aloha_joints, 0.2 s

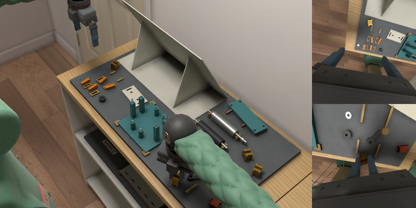R joints 108 50 -102 138 -80 83 -122, 507 -144 62, -1 -1 -100, 47 -88 0, 21. L joints 113 79 -88 127 109 -107 54, 533 423 220, 0 0 -100, 5 -100 0, 110. Torso joints 489. Camera 108 -620 1033, 39 56 -73, 82 -57 -1
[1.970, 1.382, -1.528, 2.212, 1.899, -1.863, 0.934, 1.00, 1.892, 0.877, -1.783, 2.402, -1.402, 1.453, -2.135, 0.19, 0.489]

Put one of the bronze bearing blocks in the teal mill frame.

[1.970, 1.383, -1.527, 2.213, 1.899, -1.864, 0.933, 1.00, 1.930, 0.776, -1.764, 2.334, -1.330, 1.460, -2.004, 0.00, 0.489]
